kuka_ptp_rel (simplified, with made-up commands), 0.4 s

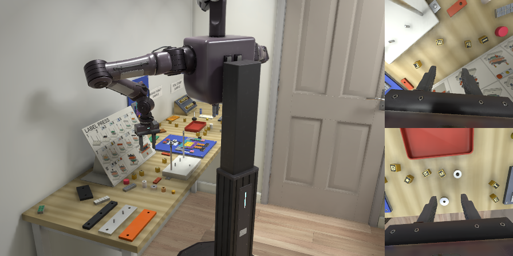R joints 74 62 -97 85 -68 -6 82, 472 -379 112, 0 0 -100, 51 -86 0, 47. L joints 74 78 -114 136 -62 -30 131, 240 260 120, 0 -1 -100, 18 98 -1, 50. Torso joints 898. Base. Camera -1095 1026 766, 74 -58 -34, -61 -79 1

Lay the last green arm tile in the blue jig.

R: PTP_REL {A1 0.00, A2 -0.18, A3 -0.01, A4 -0.23, A5 -0.03, A6 0.05, A7 -0.04}
L: PTP_REL {A1 -1.16, A2 23.64, A3 2.42, A4 -2.18, A5 4.52, A6 7.50, A7 -12.24}
